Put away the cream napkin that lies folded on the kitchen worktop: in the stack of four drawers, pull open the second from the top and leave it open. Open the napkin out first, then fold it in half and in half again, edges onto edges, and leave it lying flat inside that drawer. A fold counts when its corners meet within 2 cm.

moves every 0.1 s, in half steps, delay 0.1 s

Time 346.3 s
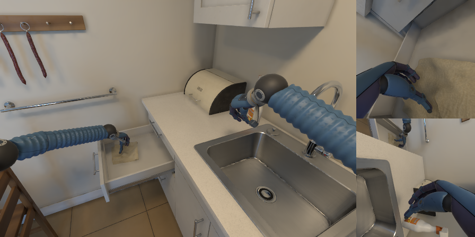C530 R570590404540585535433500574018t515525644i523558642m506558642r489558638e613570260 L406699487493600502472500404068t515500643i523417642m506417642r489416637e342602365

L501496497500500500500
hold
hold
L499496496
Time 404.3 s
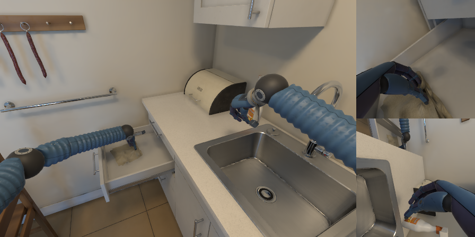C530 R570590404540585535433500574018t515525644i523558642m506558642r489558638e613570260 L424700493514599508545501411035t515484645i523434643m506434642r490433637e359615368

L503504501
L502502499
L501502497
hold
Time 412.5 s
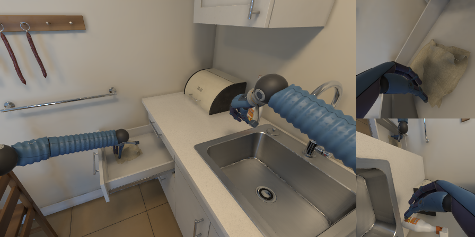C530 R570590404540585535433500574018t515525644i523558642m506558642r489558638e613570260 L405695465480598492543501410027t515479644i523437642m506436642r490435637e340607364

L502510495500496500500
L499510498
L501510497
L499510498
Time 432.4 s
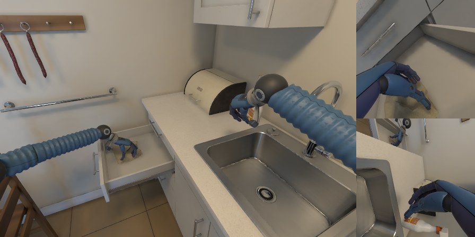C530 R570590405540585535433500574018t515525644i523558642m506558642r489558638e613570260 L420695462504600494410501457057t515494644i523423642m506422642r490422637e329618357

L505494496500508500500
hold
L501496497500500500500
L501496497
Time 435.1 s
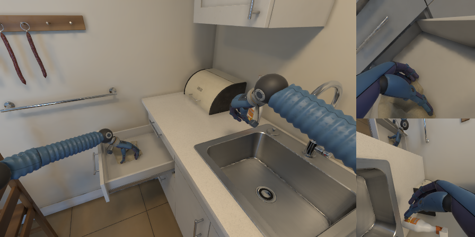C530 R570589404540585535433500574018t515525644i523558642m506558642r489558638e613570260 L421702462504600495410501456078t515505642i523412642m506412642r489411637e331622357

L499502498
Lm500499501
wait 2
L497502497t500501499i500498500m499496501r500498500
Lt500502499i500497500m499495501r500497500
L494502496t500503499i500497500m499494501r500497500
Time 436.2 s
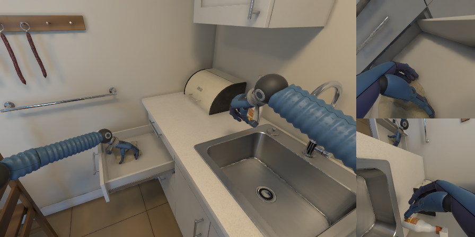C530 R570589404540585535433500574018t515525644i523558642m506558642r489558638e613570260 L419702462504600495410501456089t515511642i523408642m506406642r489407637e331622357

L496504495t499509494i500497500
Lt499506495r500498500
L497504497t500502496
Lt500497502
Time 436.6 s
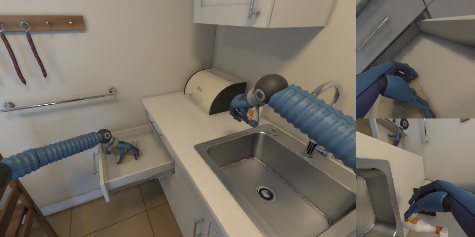C530 R570590404540585535433500574018t515525644i523558642m506558642r489558638e613570260 L419702462504600495410502457100t514518638i523405642m506402642r489405637e330622356

Lt500497500m500499501
Lt500494499m500500501
Lt500496500m500501501
Lt500496500
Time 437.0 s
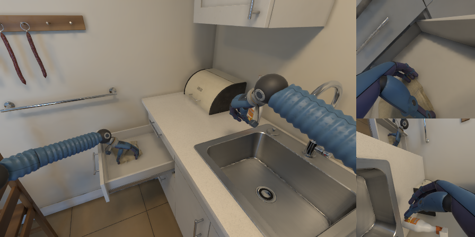C530 R570590404540585535433500574018t515525644i523558642m506558642r489558638e613570260 L419702462505600495410502457095t515513640i523405642m506402642r489405637e330622356

Lt500500501m500501501
Lm500502501
Lt500501501
L499498496t500500501m500503500
L499492496t500500502i500502500m500501500r500501500
L499486496t500497501i500505500m500504500r500505500
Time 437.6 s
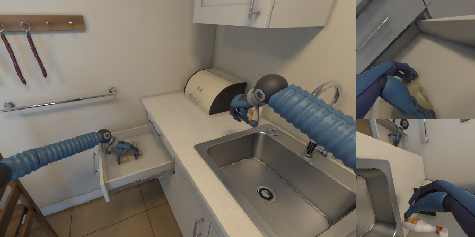C530 R570590404540585535433500574018t515525644i523558642m506558642r489558638e613570260 L419702462504600495410502457093t515513642i523405642m506404642r489405637e330622356

L501480497t500497499m500505500
L501474497t500495499m500505500
L501470496t500498503i500502501m500500499r500504500
L500474494500502500500t500503502i500501500m500501500r500501500
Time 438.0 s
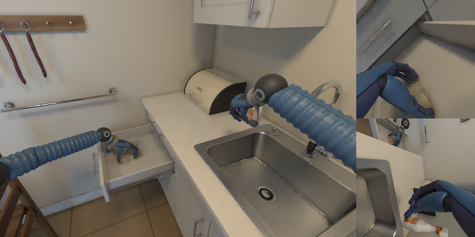C530 R570589404540585535433500574018t515525644i523558642m506558642r489558638e613570260 L419699462504600495410501457084t515508642i523410642m506409642r489409637e329621356

L500482494499506503500t500499499i500504500m500504500r500504500
L499492492497508503500t500494498i500507500m500508501r500506500
L501496491497508503500t500489499i500510500m500510500r500509500
L500496494498506501500t500490501i500511500m500511500r500510500
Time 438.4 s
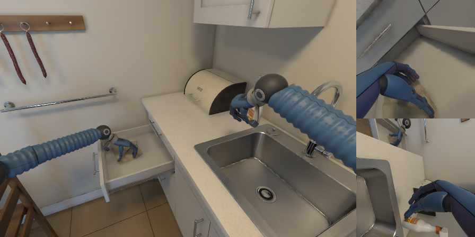C530 R570589404540585535433500574018t515525644i523558642m506558642r489558638e613570260 L418696460502600493408500461077t515507642i523416642m506415642r489415637e329620357

Lt500491501i500511500m500511500r500511500
Lt500491501i500505500m500506500r500505500
Lt500490501i500505500m500505500r500505500
L501496497t500499501i500502500m500501500r500503500
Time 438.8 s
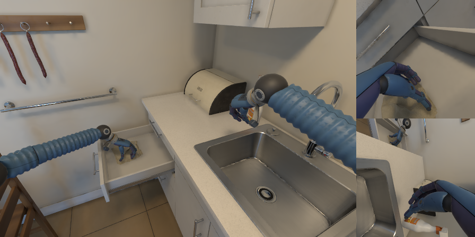C530 R570589404540585535433500574018t515525644i523558642m506558642r489558638e613570260 L418696460502600493407499463053t515495643i523427642m506426642r489426638e329620357

Lt500496501i500506499m500504499
Lt500497500i500501500m500502500
L499500496t500497500m500502500
L496504495501500502500t500497500
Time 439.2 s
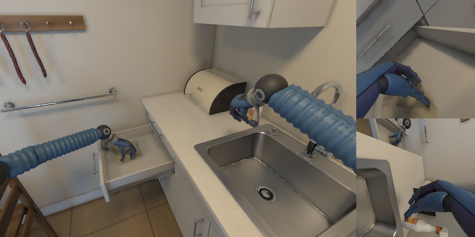C530 R570589404540585535433500574018t515525644i523558642m506558642r489558638e613570260 L418696460502600493407499463044t515490644i523431642m506430642r489429638e329620357

L494506496i500502500m500502500
L494504496t500499500i501500500m500501500
L494504496t500499500i500499500m500499500
L496504495i500499500m500499500
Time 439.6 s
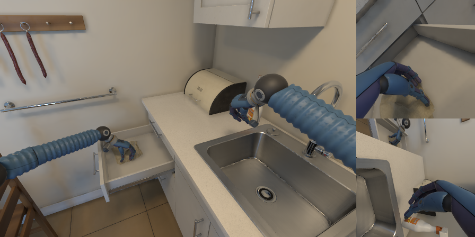C530 R570590404540585535433500574018t515525644i523558642m506558642r489558638e613570260 L417699459501600493407499463042t515488644i523431642m506431642r489429638e329621356

L496506495e510502505
L495506498503500501500
L497500497
hold
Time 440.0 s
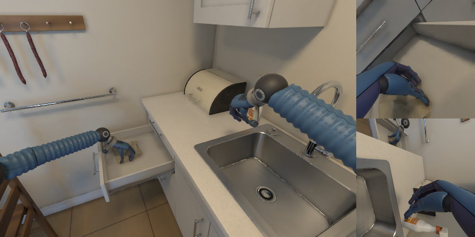C530 R570589404540585535433500574018t515525644i523558642m506558642r489558638e613570260 L416700459501600494407499463042t515487644i523430642m506430642r489429638e328620356

L501496497
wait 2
L502498499
L502500499
L502502499
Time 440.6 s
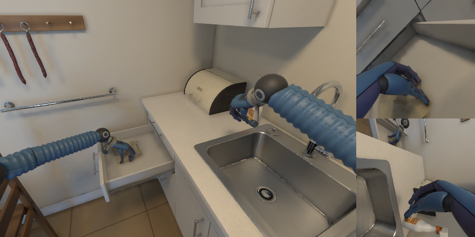C530 R570589404540585535433500574018t515525644i523558642m506558642r489558638e613570260 L416701459501600494407499463042t515487644i523430642m506430642r489429638e328620356

L502502499
L501502497
L501504497
hold
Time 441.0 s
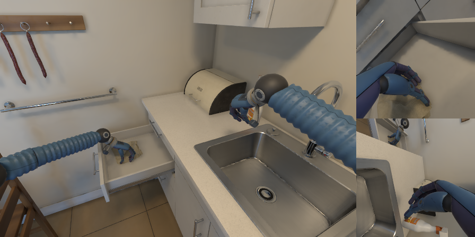C530 R570589404540585535433500574018t515525644i523558642m506558642r489558638e613570260 L416702459501600494407499463043t515488644i523430642m506430642r489429638e329621356

hold
hold
L497504497499502498500t500501500i500498500m500497501r500498500
L494504496m500496501
L494504494501502497500t500503500i500497500m500494501r500497500
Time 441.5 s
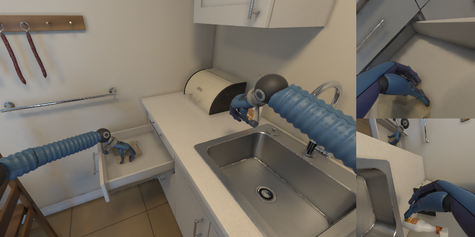C530 R570590404540585535433500574018t515525644i523558642m506558642r489558638e613570260 L416702459501600494407499463043t515488644i523430642m506430642r489429638e329621356

L494504494501504497500i500499500m500496501r500499500
L494504496t499505499i500497500m500494500r500497500
L494504496t499505499r500498500
L494504496500502500500t499505499m500496500
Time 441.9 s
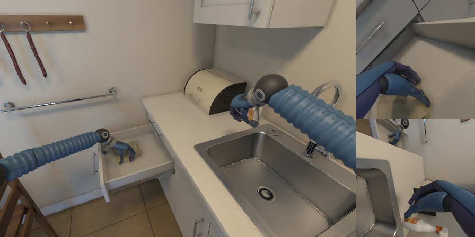C530 R570590404540585535433500574018t515525644i523558642m506558642r489558638e613570260 L416702459502600494406500465049t515490644i523427642m506426642r489426638e328622356

L496504495
Lt500504500
Lm500499501
Lm500500501
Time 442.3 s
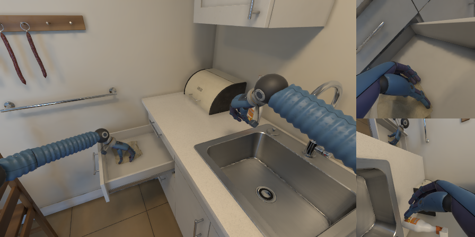C530 R570590404540585535433500574018t515525644i523558642m506558642r489558638e613570260 L415702459502600494406500466054t514493644i523425642m506423642r489424638e328622356

Lt500501500i500501500m500499500r500501500
L499500496t500495501i500503500m500501500r500505500
L499494496t501490501i499506499m500502499
L499490496t501489501
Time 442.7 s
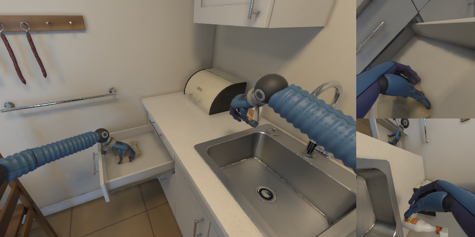C530 R570590404540585535433500574018t515525644i523558642m506558642r489558638e613570260 L415702459502600494406500466052t515492644i523427642m506424642r489427638e328622356

L501486496t500491501i500504499m500503499r500502500
L501478497t500507499i501495501m500500501r500495500
L502474499
L502474506499496498500
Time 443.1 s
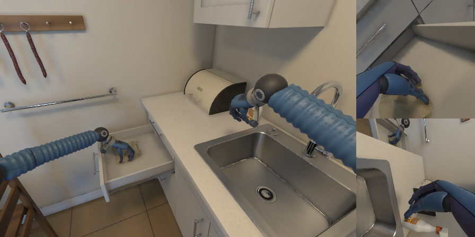C530 R570589404540585535433500574018t515525644i523558642m506558642r489558638e613570260 L415699459502600494406500466045t515487645i523428642m506426642r489427638e327621355

L502478512499492498500
L501484521497486497500
L501488527494482496500
L502492529494478496500
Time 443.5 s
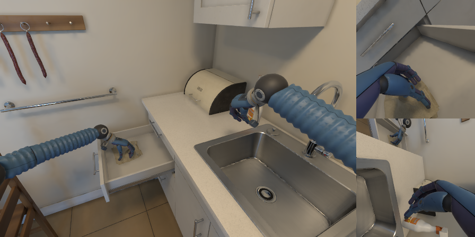C530 R570589404540585535433500574018t515525644i523558642m506558642r489558638e613570260 L415696462505600492409501459052t515492644i523425642m506425642r489424638e328620356

L502492529494478496500e527496512
L500494523497482497500e525498512
L500494517499486498500
L500496506
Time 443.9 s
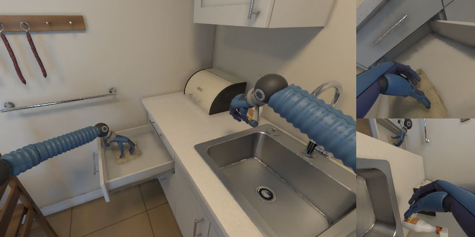C530 R570589404540585535433500574018t515525644i523558642m506558642r489558638e613570260 L415695468509599489416502446052t515492644i523425642m506425642r489424638e332619358

L500496500500498500500
hold
L501496497
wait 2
L501496491500498500500t500503500i500496500m500497500r500497500
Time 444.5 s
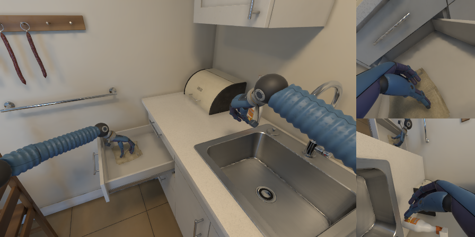C530 R570590404540585535433500574018t515525644i523558642m506558642r489558638e613570260 L415695469509599489417502445052t515492644i523425642m506425642r489424638e332619358

L500498483501494502500t500507499i500493500m500493500r500493500
L501500478503494503500t500509499i500491500m500491500r500491500
L500498481503494503500t500507499
L500498481503494501500
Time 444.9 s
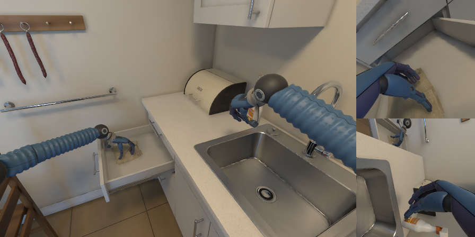C530 R570589404540585535433500574018t515525644i523558642m506558642r489558638e613570260 L415696466508599491419501442068t515500643i523417642m506417642r489416638e329619357

L500500483503494501500
L500504487503496501500
L499504492
L500508494
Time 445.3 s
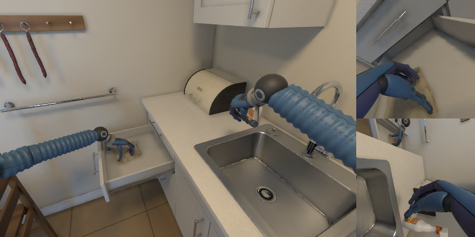C530 R570589404540585535433500574018t515525644i523558642m506558642r489558638e613570260 L415697464508599493421502439072t515502643i523416642m506416642r489415638e326618355

L501508496
L501508497
L499506498
L499504498
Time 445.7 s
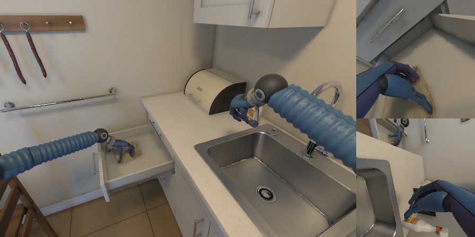C530 R570590404540585535433500574018t515525644i523558642m506558642r489558638e613570260 L415700463508599492421502439072t515502643i523416642m506416642r489415638e326619355

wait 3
L501494497
hold
L501494497
hold
L501494497
hold
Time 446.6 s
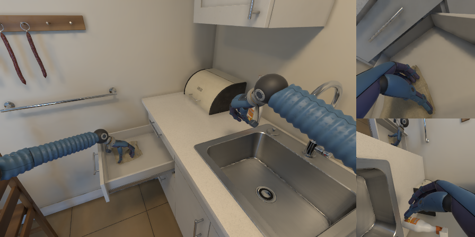C530 R570590404540585535433500574018t515525644i523558642m506558642r489558638e613570260 L415700463508599492421502439072t515502643i523416642m506416642r489415638e326619355

hold
L501496497
L502498499
L502502499
L500502500
L499502498
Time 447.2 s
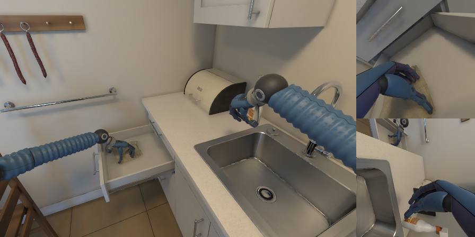C530 R570590404540585535433500574018t515525644i523558642m506558642r489558638e613570260 L415701463508599492421502439072t515502643i523416642m506416642r489415638e326620355

L501500497
L501502497
Lm500499500
hold
Lt500499500
Lt500499499
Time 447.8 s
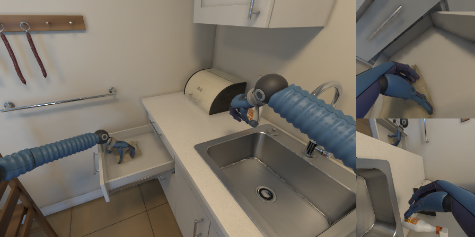C530 R570590404540585535433500574018t515525644i523558642m506558642r489558638e613570260 L415702464508599493421502439072t515503642i523416642m506416642r489415638e327620355

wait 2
Lm500498501
hold
L499500498500502500500t499502499
L498500501500506500500
L498502501500512500500
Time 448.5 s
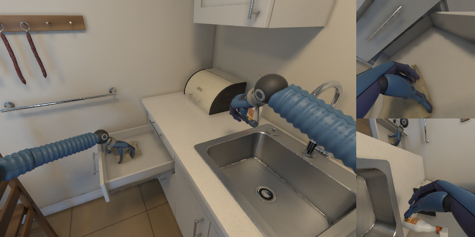C530 R570590404540585535433500574018t515525644i523558642m506558642r489558638e613570260 L415702464508599492420502440070t515501643i523416642m506415642r489415638e327621355

L498502501500514500500
L498502501500514500500t499503499
L498502501500514500500
L498502501499514503500
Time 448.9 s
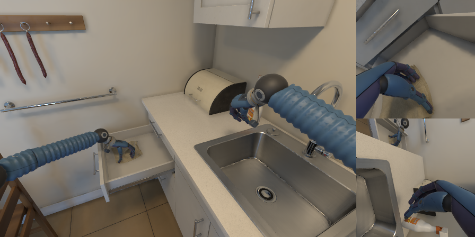C530 R570589404540585535433500574018t515525644i523558642m506558642r489558638e613570260 L414702465507599492415502448072t515502642i523416642m506415642r489415638e329622356

L496502501498514501500
L496502501500514500500
L496502501500514500500
L498502501501514502500
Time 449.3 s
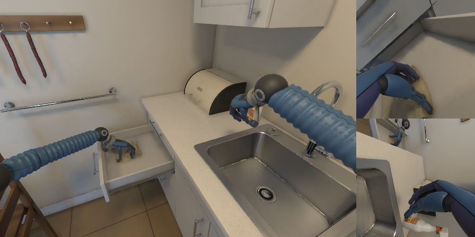C530 R570590404540585535433500574018t515525644i523558642m506558642r489558638e613570260 L414702465506599491410502456073t515503642i523416642m506415642r489415638e331624357

L498502501501514502500
L498502501498510501500
hold
hold
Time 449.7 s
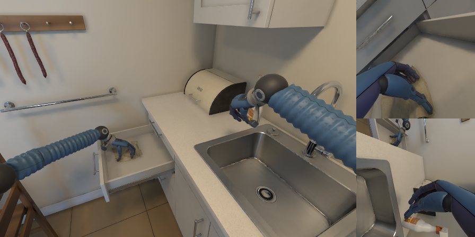C530 R570590404540585535433500574018t515525644i523558642m506558642r489558638e613570260 L413702466506599490407502464072t515503642i523416642m506415642r489415638e335625358

Lm499499501
hold
L501502496t499501500
L501502496500498500500
L500502494502494499500t499500500
L502502493500492500500
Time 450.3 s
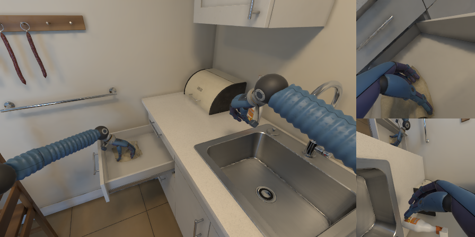C530 R570590404540585535433500574018t515525644i523558642m506558642r489558638e613570260 L413702466506599491407502463073t514503642i523416642m506415642r489415638e335625358

L502504493500490500500
L502504493500488500500t501499500m500499500
L501502491500488500500e496496499
L504502492500488500500t502499500
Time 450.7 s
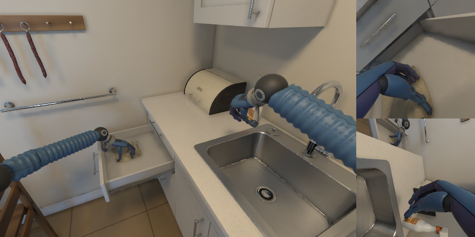C530 R570589404540585535433500574018t515525644i523558642m506558642r489558638e613570260 L414702465507599492410503456073t513503642i523416642m506415642r489415638e332625357

L506502492500486500500t502499500
L504502492500486500500
L504502492500486500500m501500501
L504502492500486500500t501500500
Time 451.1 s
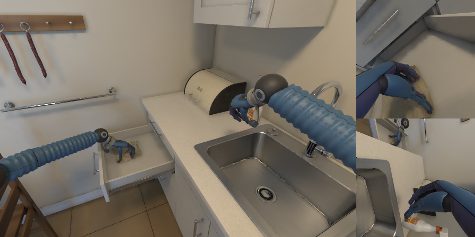C530 R570590404540585535433500574018t515525644i523558642m506558642r489558638e613570260 L414702465507599492415502448072t515502642i523416642m506414642r489415638e329622356

L506502492499486498500
L506502492499486498500
L504502492500490500500
hold
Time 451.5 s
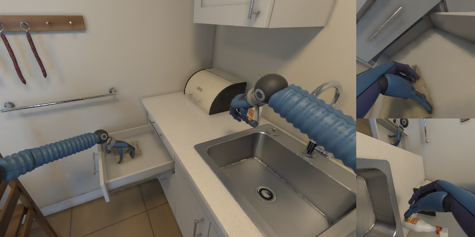C530 R570589404540585535433500574018t515525644i523558642m506558642r489558638e613570260 L415702464509599493420503440072t515502642i523416642m506415642r489415638e327621355

Lm499500500
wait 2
L501502496497500503500
L501500497496498506500
L504498499494498508500
